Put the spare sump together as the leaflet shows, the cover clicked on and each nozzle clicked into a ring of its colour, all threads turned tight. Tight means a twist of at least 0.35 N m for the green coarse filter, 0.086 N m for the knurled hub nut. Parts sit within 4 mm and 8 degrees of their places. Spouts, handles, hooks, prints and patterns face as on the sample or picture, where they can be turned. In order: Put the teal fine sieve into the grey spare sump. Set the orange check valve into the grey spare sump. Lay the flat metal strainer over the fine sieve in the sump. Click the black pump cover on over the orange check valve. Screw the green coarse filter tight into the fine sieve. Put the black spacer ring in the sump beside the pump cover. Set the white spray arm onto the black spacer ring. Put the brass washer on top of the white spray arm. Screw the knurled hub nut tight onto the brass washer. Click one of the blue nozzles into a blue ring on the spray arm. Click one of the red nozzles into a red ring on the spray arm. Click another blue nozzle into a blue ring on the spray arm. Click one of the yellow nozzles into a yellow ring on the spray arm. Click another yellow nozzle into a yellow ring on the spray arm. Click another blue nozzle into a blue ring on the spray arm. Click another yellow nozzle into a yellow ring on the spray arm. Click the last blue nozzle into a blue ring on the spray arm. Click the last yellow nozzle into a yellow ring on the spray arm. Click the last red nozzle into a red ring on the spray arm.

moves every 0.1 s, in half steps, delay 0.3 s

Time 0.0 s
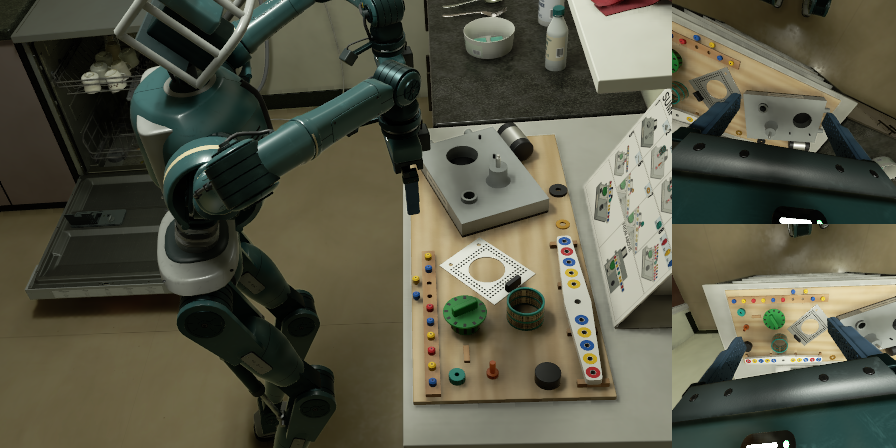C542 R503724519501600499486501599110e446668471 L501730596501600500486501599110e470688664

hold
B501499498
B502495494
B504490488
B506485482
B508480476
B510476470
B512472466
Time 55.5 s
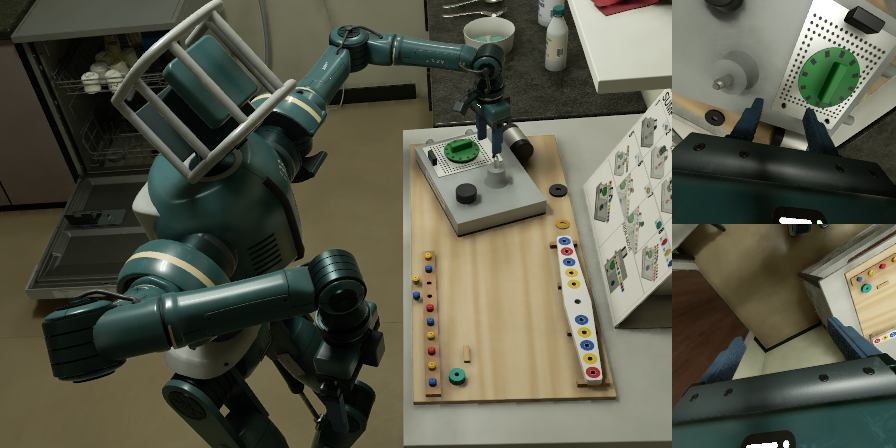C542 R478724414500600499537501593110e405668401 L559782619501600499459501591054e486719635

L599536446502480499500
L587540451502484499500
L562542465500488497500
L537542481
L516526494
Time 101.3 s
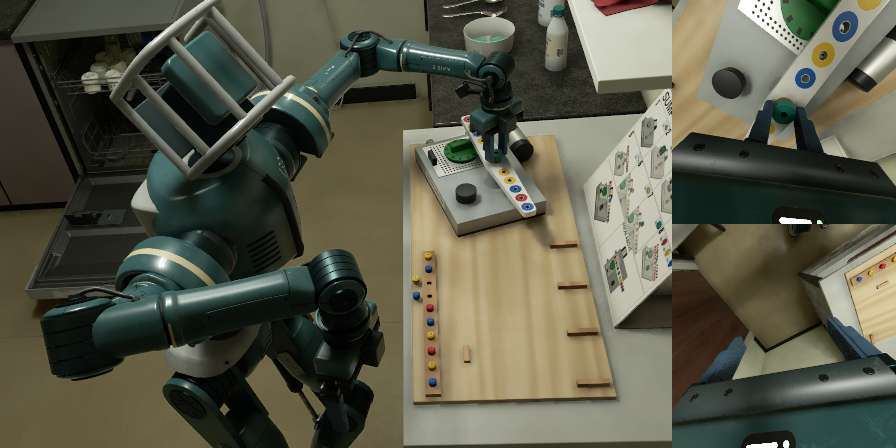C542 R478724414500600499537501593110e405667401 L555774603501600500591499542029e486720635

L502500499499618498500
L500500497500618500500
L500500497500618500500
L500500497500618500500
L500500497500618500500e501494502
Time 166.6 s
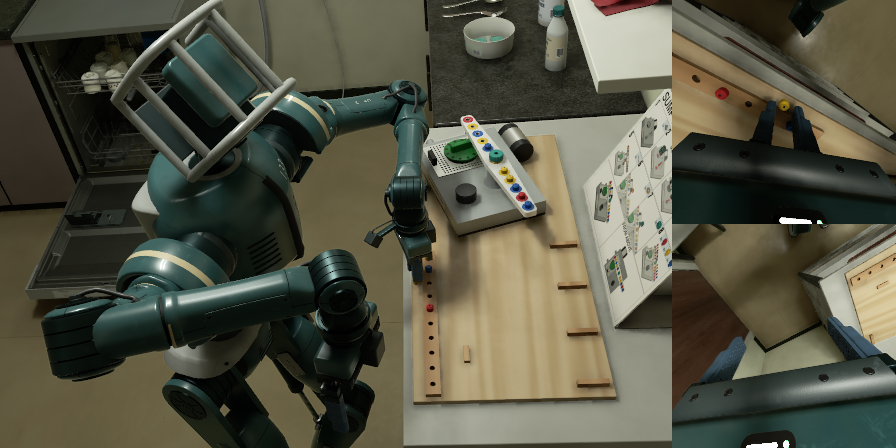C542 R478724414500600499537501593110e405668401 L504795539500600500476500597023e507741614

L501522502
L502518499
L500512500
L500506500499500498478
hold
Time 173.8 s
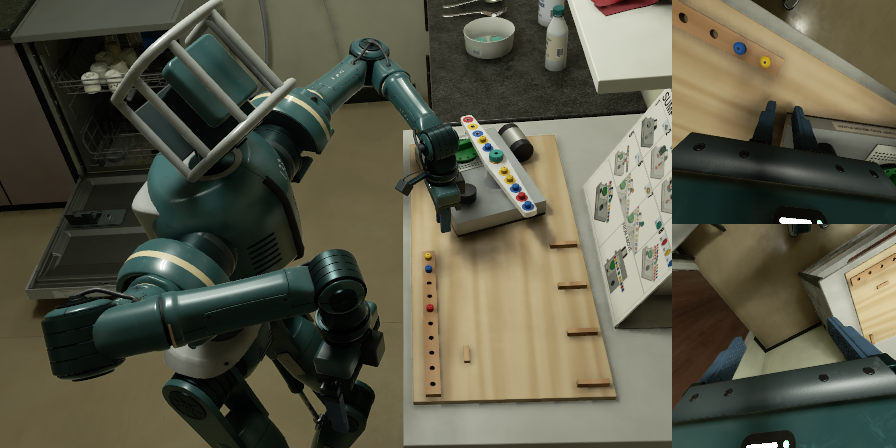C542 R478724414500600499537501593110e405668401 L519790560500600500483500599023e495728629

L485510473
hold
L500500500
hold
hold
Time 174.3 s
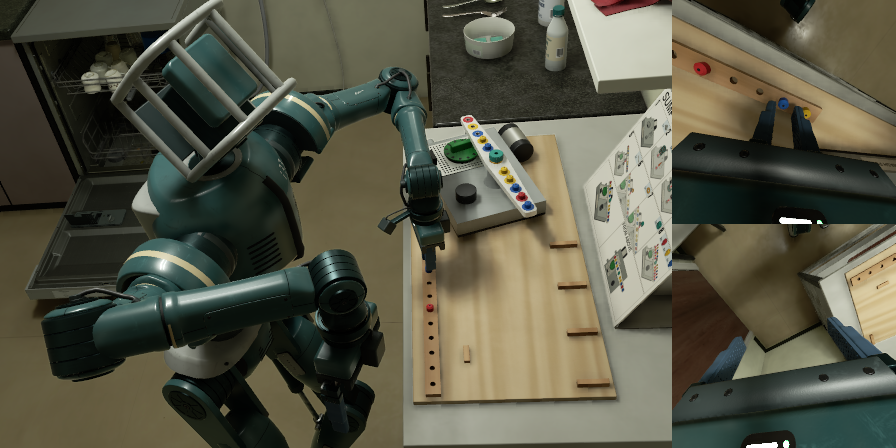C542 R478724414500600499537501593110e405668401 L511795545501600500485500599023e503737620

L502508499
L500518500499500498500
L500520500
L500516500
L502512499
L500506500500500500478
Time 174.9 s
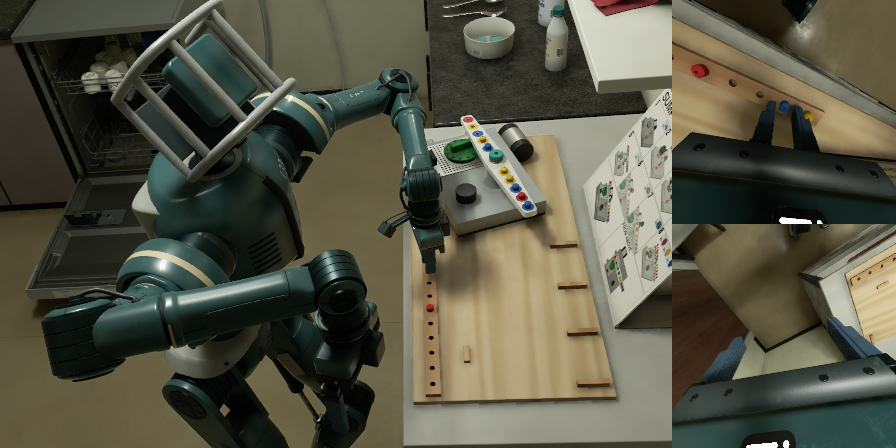C542 R478724414500600499537501593110e405668401 L512798545501600499485501599023e502738620

hold
hold
hold
hold
L500488500
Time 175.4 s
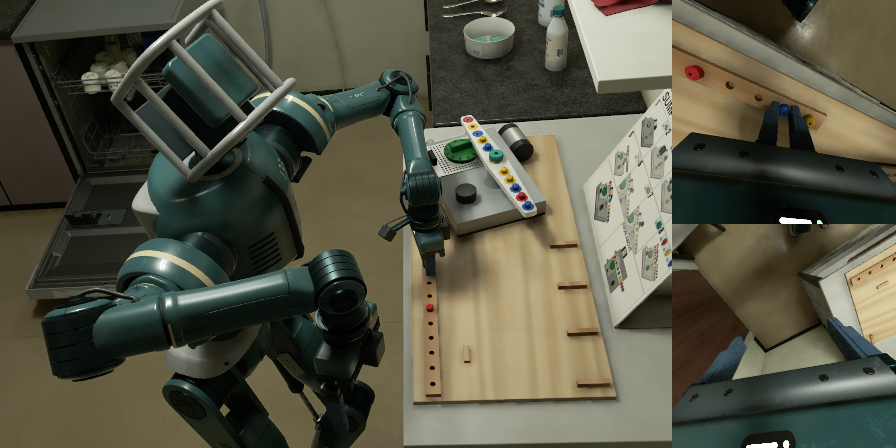C542 R478724414500600499537501593110e405668401 L512799545501600499485501599014e502738620

L502472506
L514454528
L526442554
L536448585501498502500
L543460603501496502500
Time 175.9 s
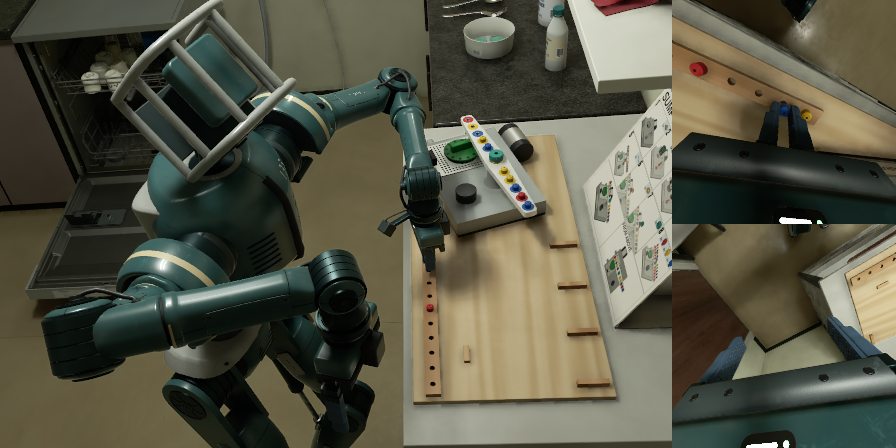C542 R478724414500600499537501593110e405668401 L513794548501600499485501599014e501735622

L549468609
L550470610500496500500
L550470610
L549470609500496500500
L549472609
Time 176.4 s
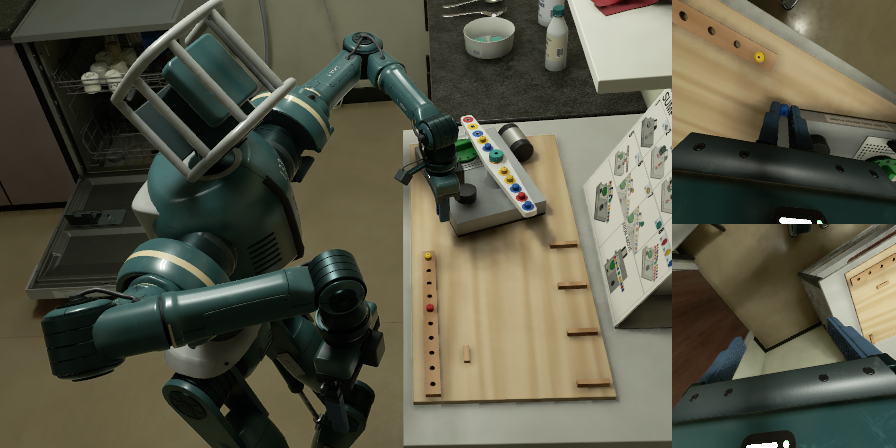C542 R478724414500600499537501593110e405668401 L525782574501600499482501598014e483718637

L549470609502496499500
L548470611
L547472610502498499500e490500503
L549474609500496500500
L546478603
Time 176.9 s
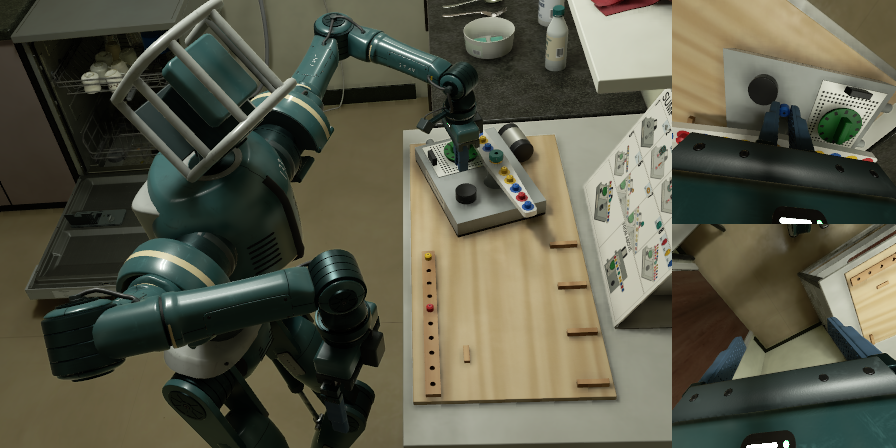C542 R478724414500600499537501593110e405668401 L538774605501600499479501598014e472710641

L535500578
L522520547503500500500
L511518522
hold
hold
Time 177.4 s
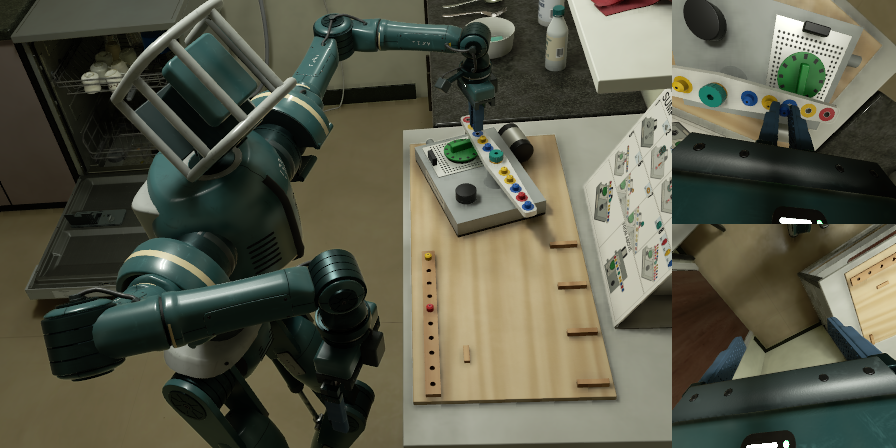C542 R478724414500600499537501593110e405668401 L548771628501600499477501597014e474712640

hold
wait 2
L500504500
L500508500
L500510500
L500512500
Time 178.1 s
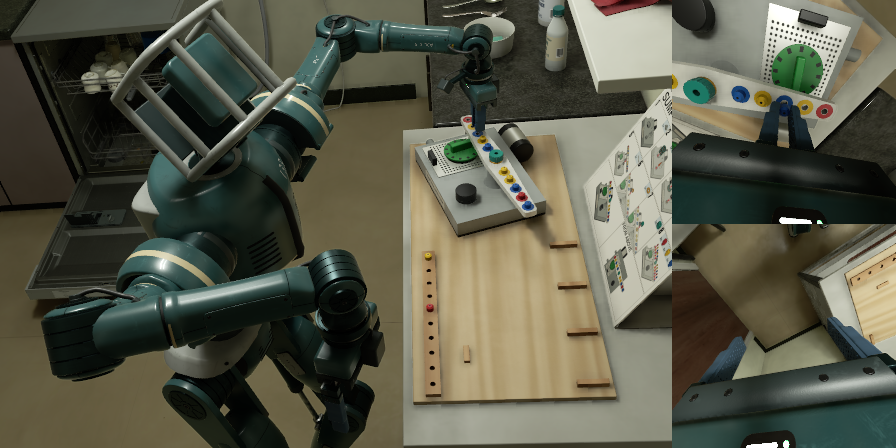C542 R478724414500600499537501593110e405668401 L548772629501600500477500597014e474712640

L500516500
L499520498
L499524498
L500530500500500500500
L500536500
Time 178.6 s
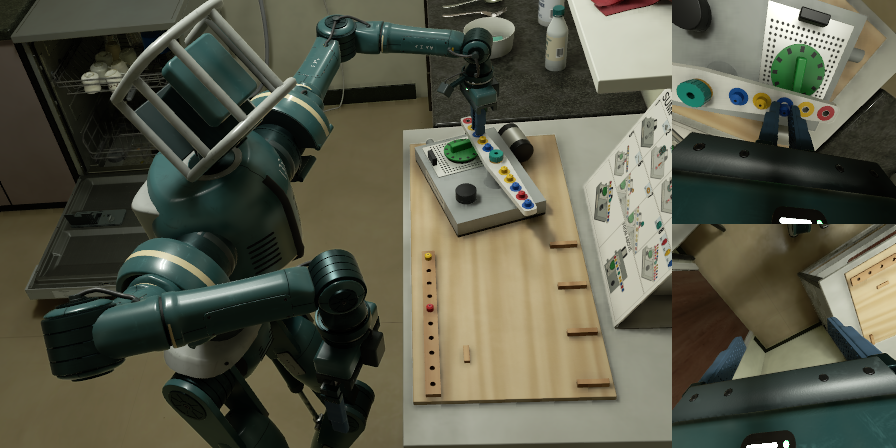C542 R478724414500600499537501593110e405667401 L548775629501600500477500597014e474712640

L500542500
hold
hold
hold
L500520500
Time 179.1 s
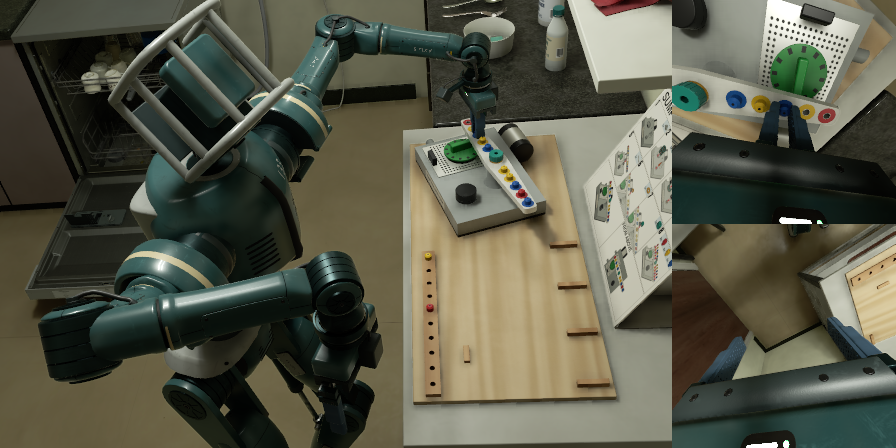C542 R477724414500600499537501593110e405667401 L548777629503600500476501597014e474712640

L500506500
L500498500
L499494498500500500510
L499494498500500500506
hold
hold
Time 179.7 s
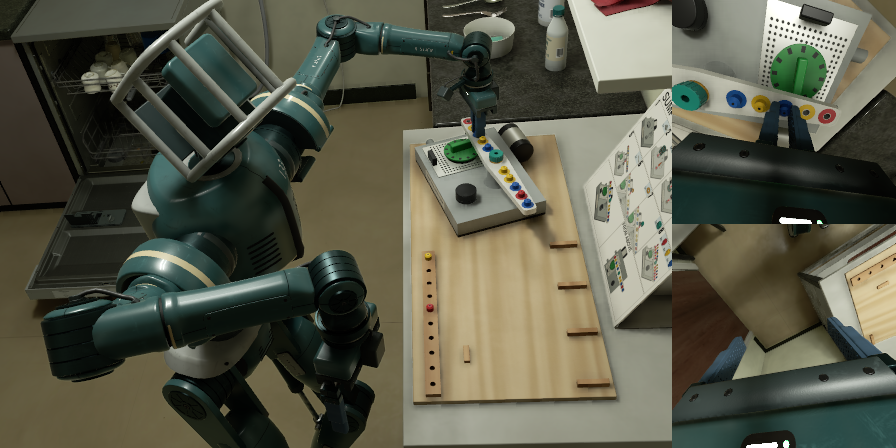C542 R478724414500600499537501593110e405668401 L548776629501600500477500597014e474712640

L501498502
L500486500
L499474496500500500503
L490472477
L478478456
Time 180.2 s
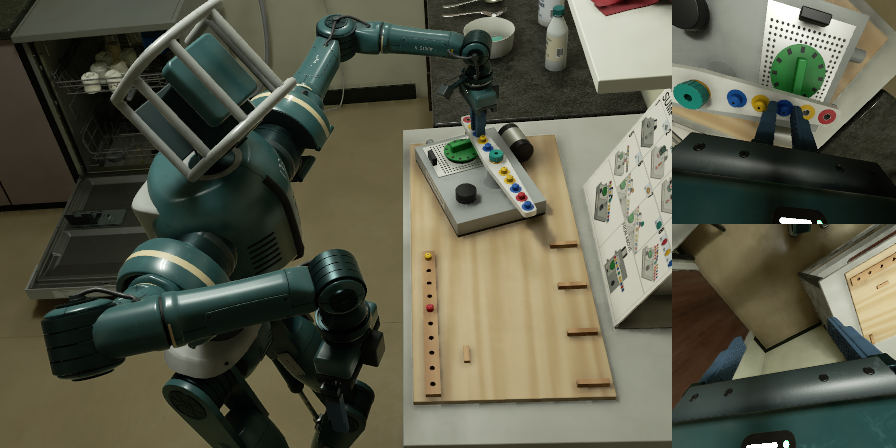C542 R478724414500600499537501593110e405668401 L548775629501600500477500597020e474712640

L466498429
L457520410
L453532403
L452536401
L452538401
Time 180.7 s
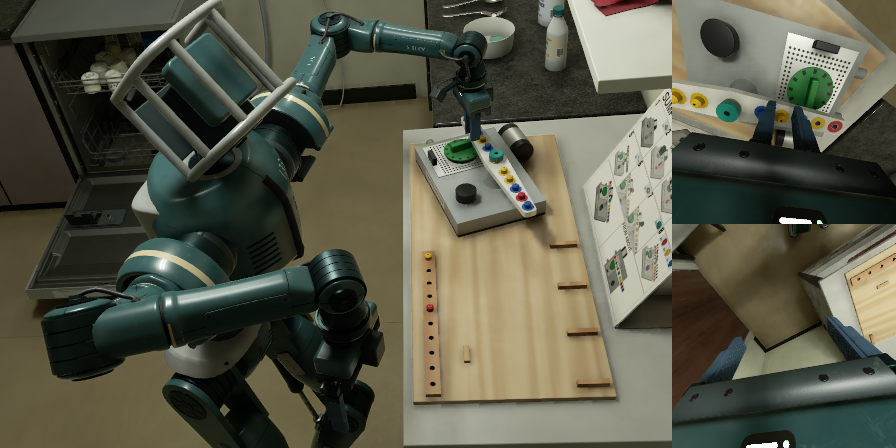C542 R478724414500600499537501593110e405668401 L541772614501600500477500597023e471710641

L452538401
L452538401
L452536401
L453536403
L453536403
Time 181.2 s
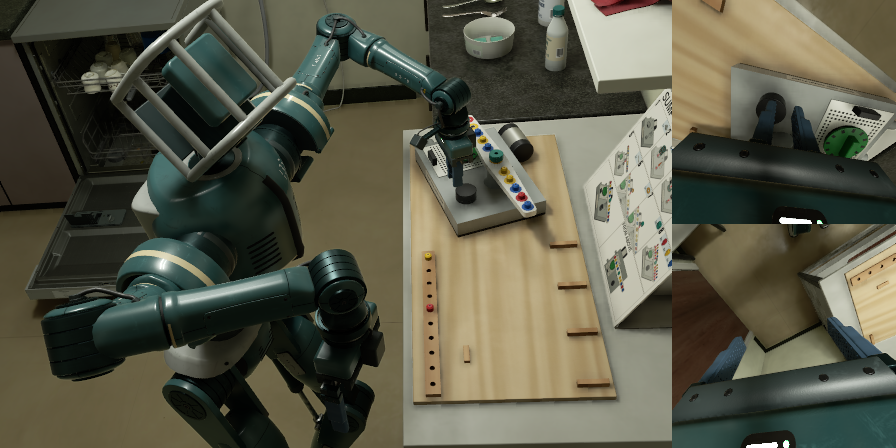C542 R478724414500600499537501593110e405667401 L528782587501600500477500597023e476713640

L453536406
L456534409e563552459
L463528426e553544460
L477518449
L488510474
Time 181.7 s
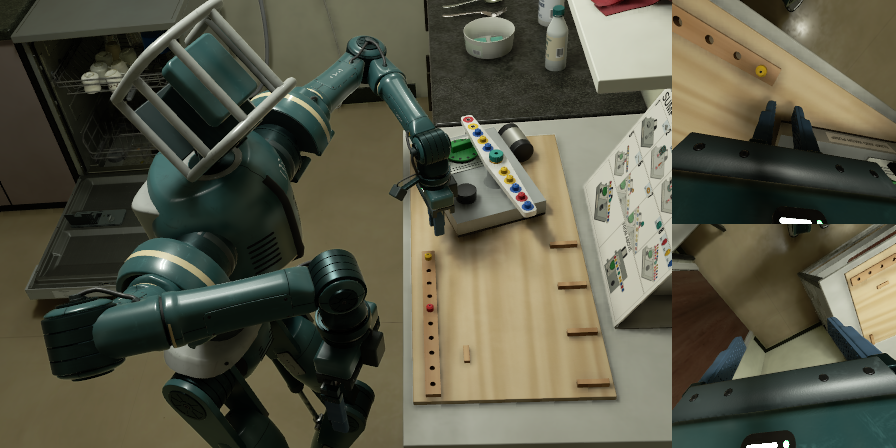C542 R478724414500600499537501593110e405668401 L515792561501600500477500597023e491726632

hold
hold
hold
L500508503
L498518504
L497522503
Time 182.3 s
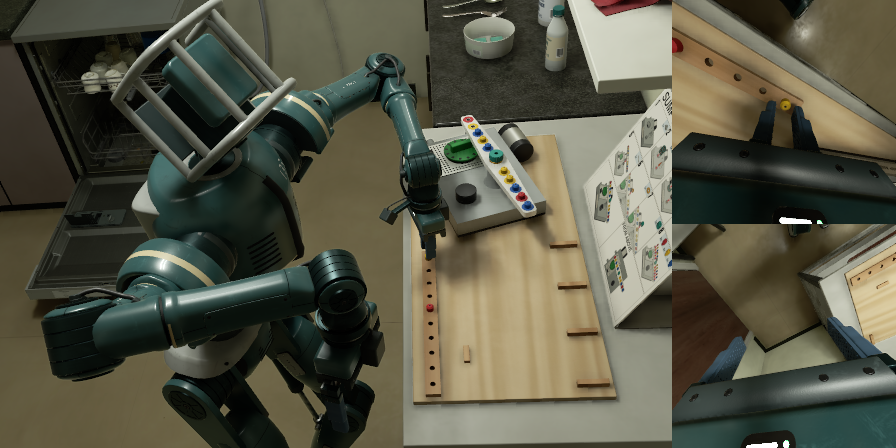C542 R478724414500600499537501593110e405668401 L512795554501600500477501597023e496731627

L500518500
L500512500
L500506500500500500478
hold
hold
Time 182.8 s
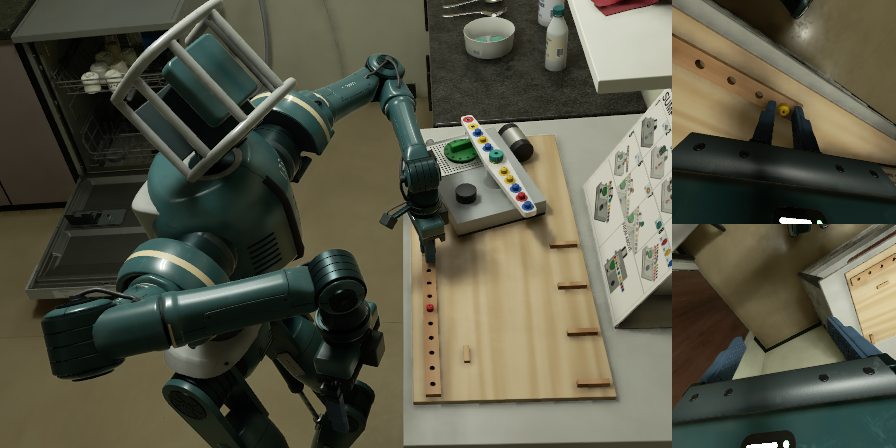C542 R478724414500600499537501593110e405668401 L512799554501600500477501597023e496732627

hold
L500498500
L500486500
L504472505
L512456526
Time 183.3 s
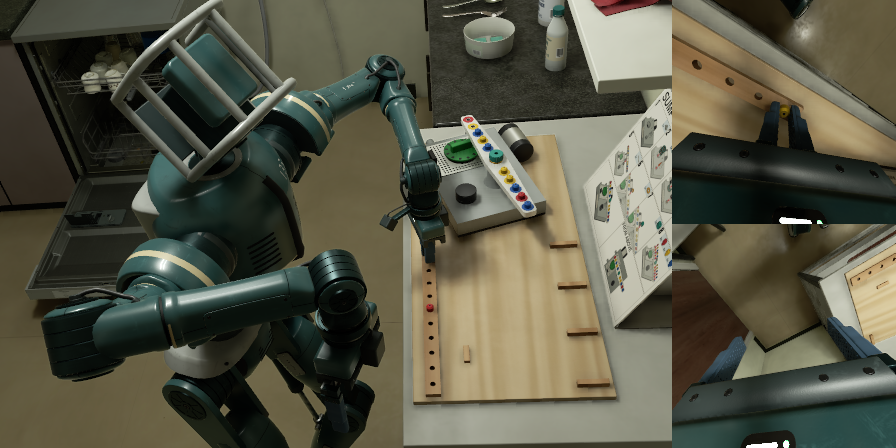C542 R478724414500600499537501593110e405668401 L512799554501600500477501597014e496732627

L523444554
L534448582
L542460601
L546466608
L546470608
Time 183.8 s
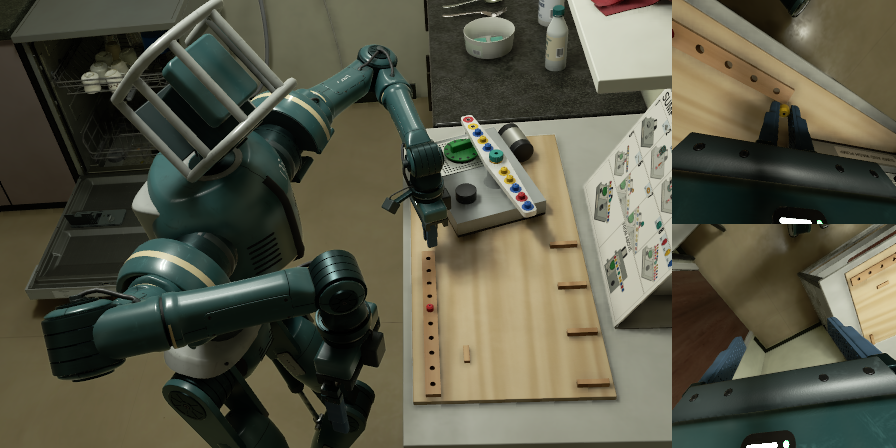C542 R478724414500600499537501593110e405668401 L516789562501600499477501597014e488722634

L546470608
L546470608
L546470608e465486509
L546470608
L544472607
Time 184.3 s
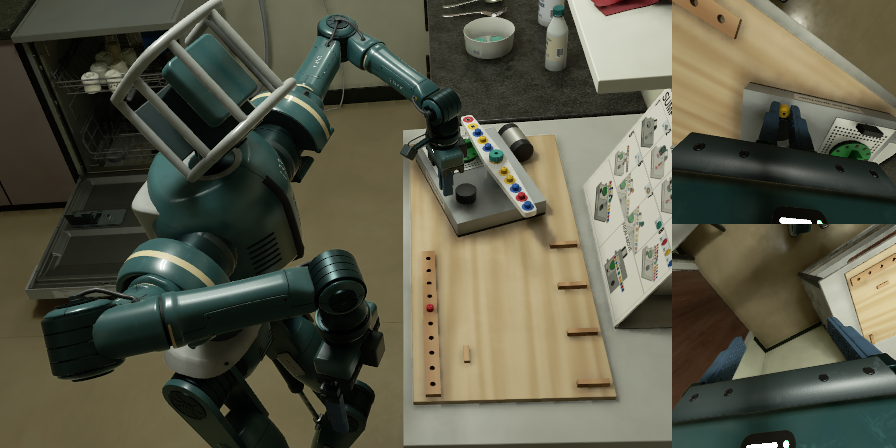C542 R478724414500600499537501593110e405668401 L528780592501600499476501597014e471710641

L544472607
L547472607
L544480600
L533500575
L519518547
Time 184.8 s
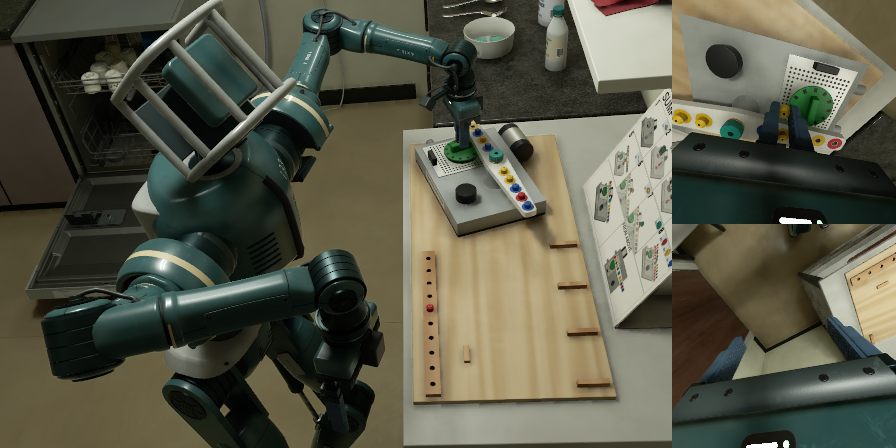C542 R478724414500600499537501593110e405668401 L540771622501600499476501597014e468709642

L508518522
L502508506
hold
hold
L502500499
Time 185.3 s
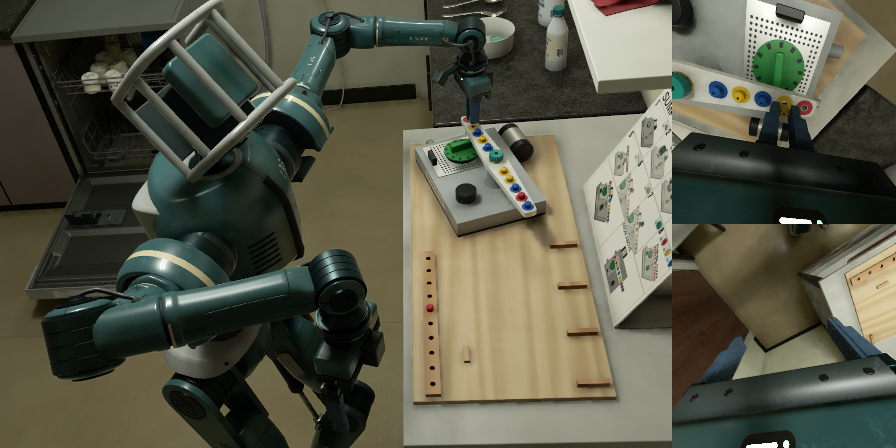C542 R478724414500600499537501593110e405668401 L546772637501600500477500597014e471710641

hold
L500504500
L500508497
L500510497
L500512500
L500518500
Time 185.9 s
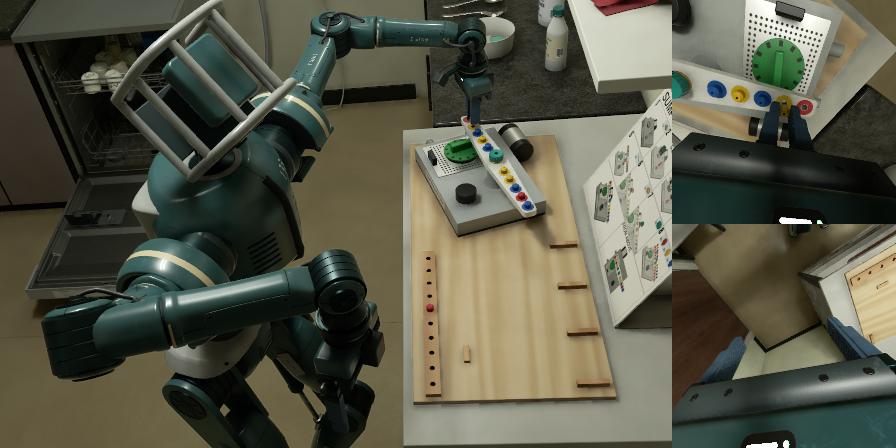C542 R478724414500600499537501593110e405668401 L546773636501600500477500597014e471711641

L500522500
L500524500
L499532498
L499538498
L499542498
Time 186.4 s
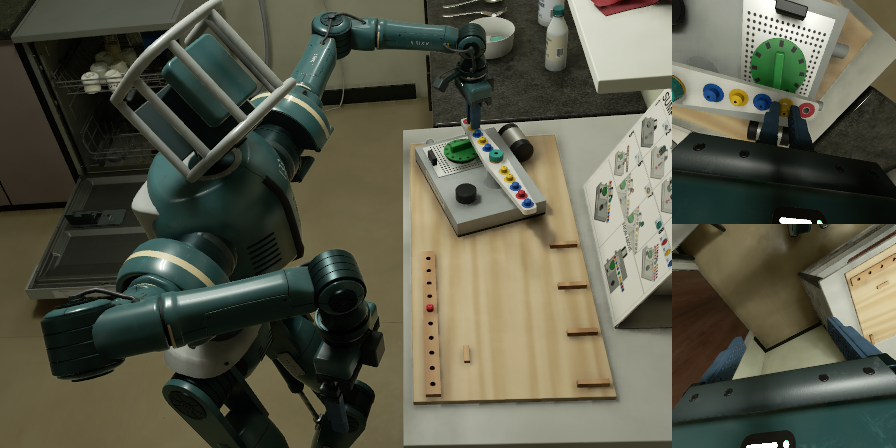C542 R478724414500600499537501593110e405668401 L546776636502600500476500597014e472711641

L499540498
hold
hold
L502518499
L502502499
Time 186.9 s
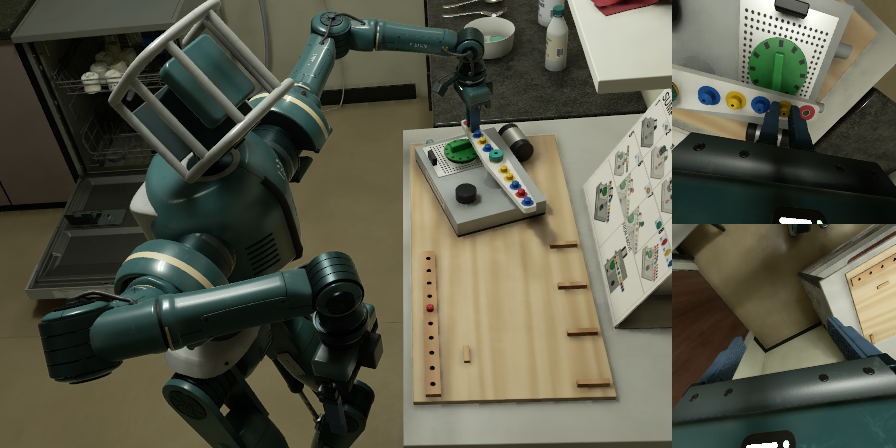C542 R477724414500600499537501593110e405668401 L546778636503600500476501597014e472711641

L502494499
L500490497498500501510
L499492498498500501506
L500496500
hold
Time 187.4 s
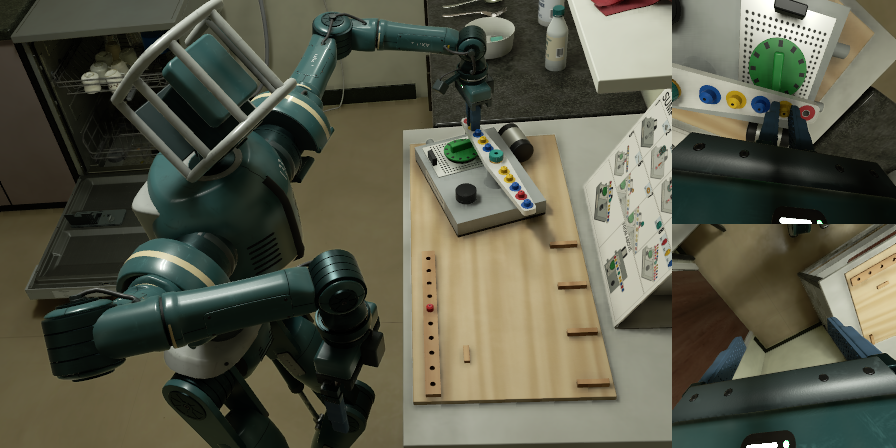C542 R478724414500600499537501593110e405668401 L546776636501600500477500597017e472711641

L500498500
L500486500
L499474496500500500503
L491472471
L482480439
L473498410e490502503
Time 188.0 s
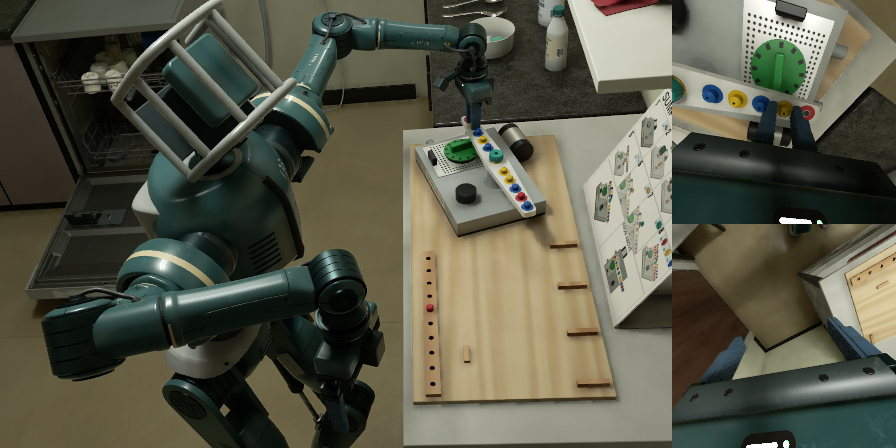C542 R478724414500600499537501593110e405668401 L546774636501600500477501597020e472710641

L466516390
L464526381
L461528381
L464526381
L464528381
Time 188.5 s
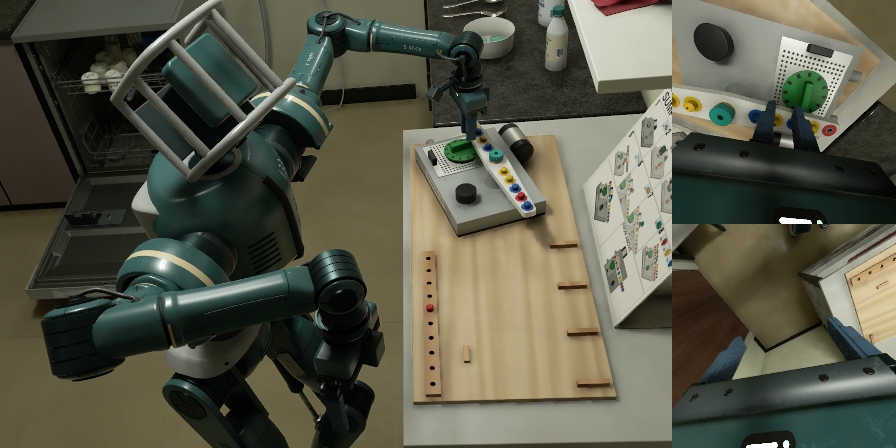C542 R478724414500600499537501593110e405668401 L540773614501600500477500597023e470710641

L464528381
L464526381
L462526382
L464526381
L464526381
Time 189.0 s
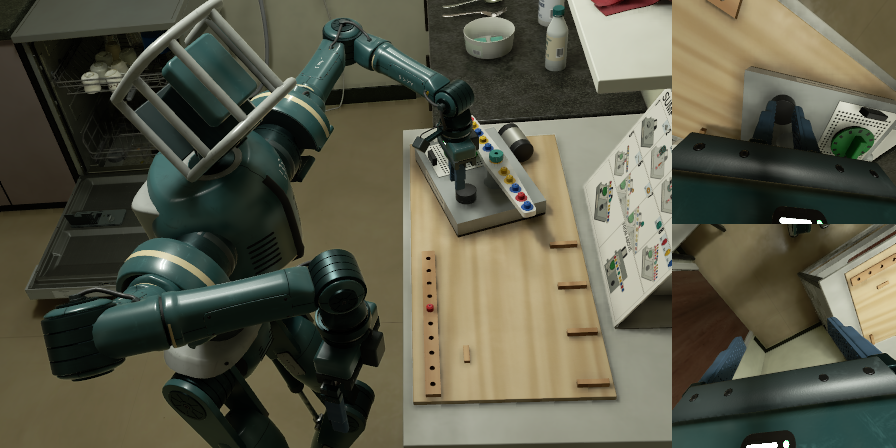C542 R478724414500600499537501593110e405668401 L530780582501600500477500597023e482718637

L464526381500500500500e582560430
L463528384
L465526382
L462526382
L463524387
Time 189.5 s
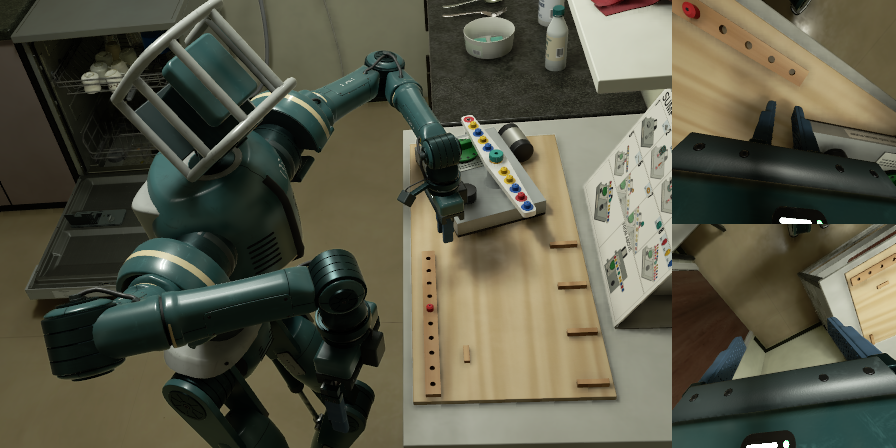C542 R478724414500600499537501593110e405668401 L520787549501600500477500597023e504734620

L471520409
L481514435
L490506467
L497502490
hold
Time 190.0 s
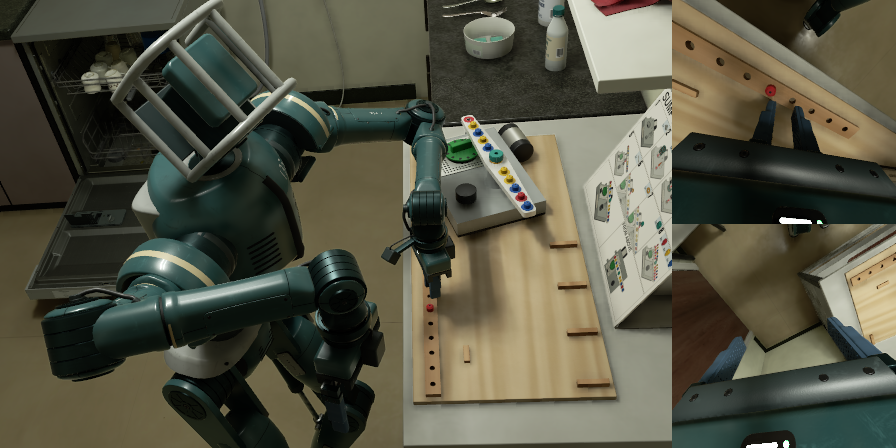C542 R478724414500600499537501593110e405668401 L511794521500600500477500597023e516747594

hold
L498512501
L498522501
L500522503
L500518500
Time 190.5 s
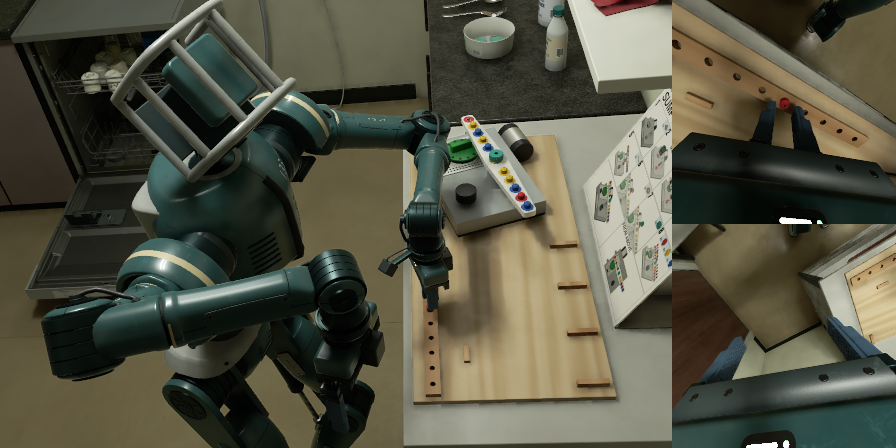C542 R478724414500600499537501593110e405668401 L510794518500600499477501597023e516748593

L500512500
L500506500499500498478
L500502500
hold
hold
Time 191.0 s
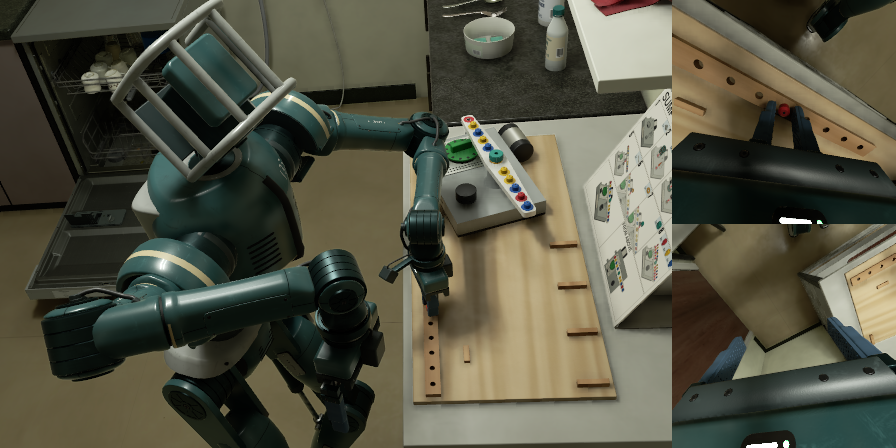C542 R478724414500600499537501593110e405668401 L510799518500600499477501597023e515749593

hold
hold
L500498500
L500488500
L501474504
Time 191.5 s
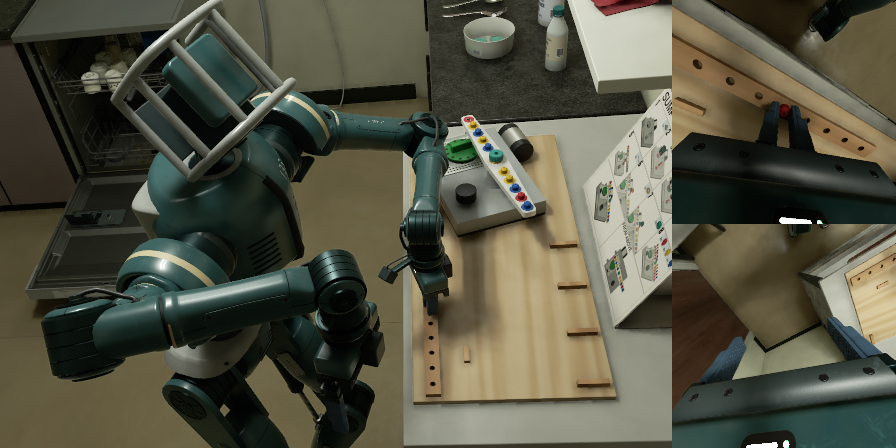C542 R478724414500600499537501593110e405668401 L510799518501600499477501597013e515749593

L510456531
L518446561
L524454590
L529468607
L533476614501500502500
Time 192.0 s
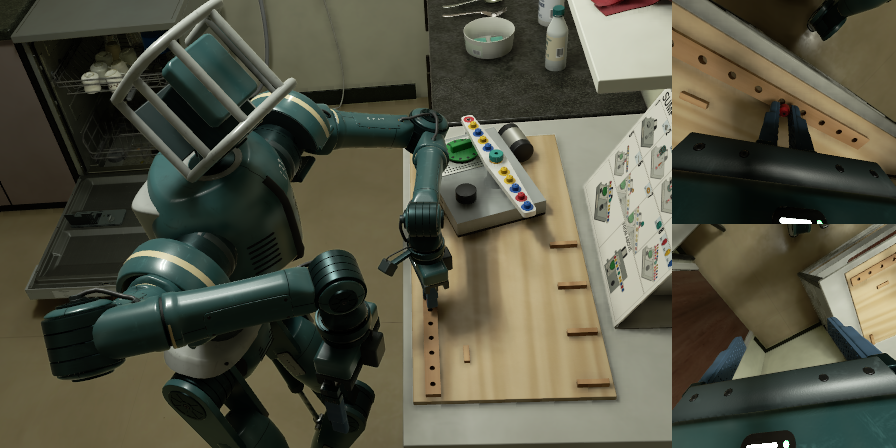C542 R478724414500600499537501593110e405668401 L511792523501600499477502597013e514744600

L533480614
L531480616
L531480616
L533480614
L533480614
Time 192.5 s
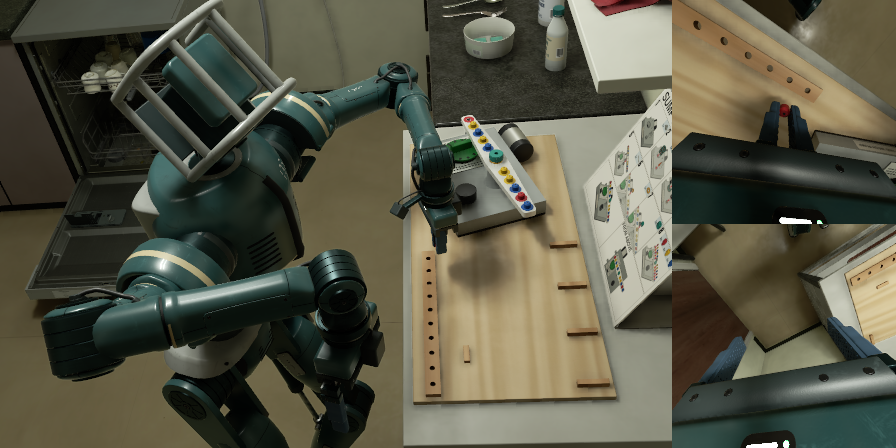C542 R478724414500600499537501593110e405668401 L519784552501600499477501597013e497728627

L533478614
L531478616
L532480617
L534480616e455478512
L533478614
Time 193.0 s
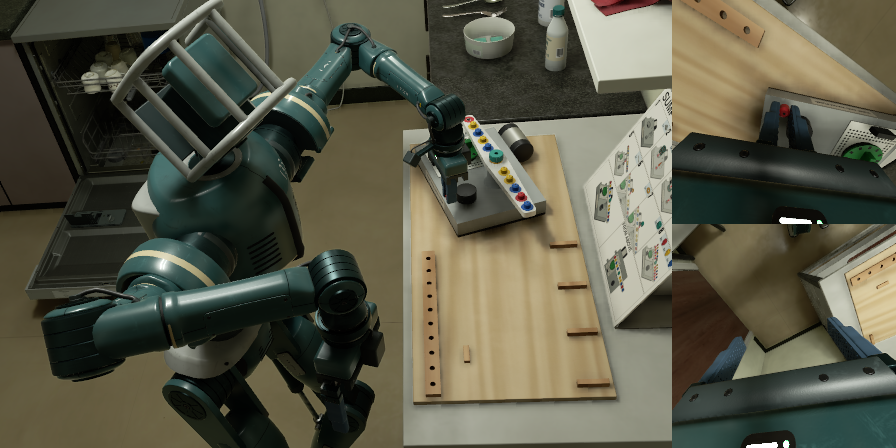C542 R478724414500600499537501593110e405668401 L528778584501600499477501597013e476713640

L533478614
L533480614
L534480616
L533482614
L529488607
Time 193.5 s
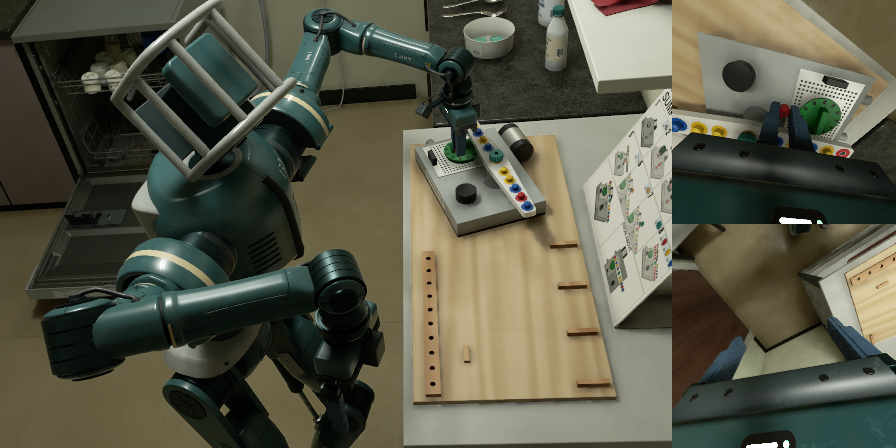C542 R478724414500600499537501593110e405668401 L537772616501600499477501597013e467708642

L522506578
L515522548
L508520522
hold
hold
